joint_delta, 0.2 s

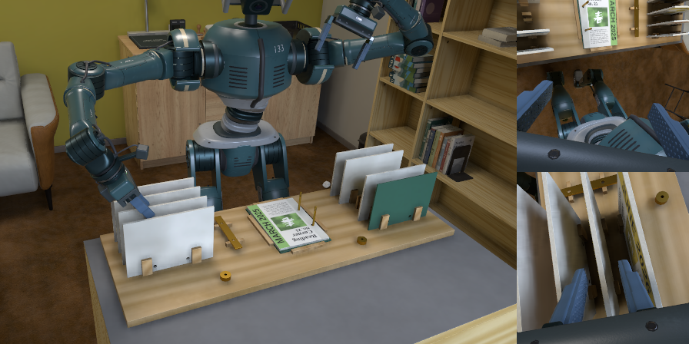R joints 93 60 -102 62 -51 87 81, 504 -390 990, -7 54 -84, 99 12 -1, 36. L joints 117 60 -64 120 -48 97 -115, 293 166 1268, 11 -41 -90, -21 -90 38, 110. Torso joints 421. Base. Camera 1456 -485 1609, -82 31 -48, 32 94 6

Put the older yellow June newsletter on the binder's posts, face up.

R487495501462501505467500
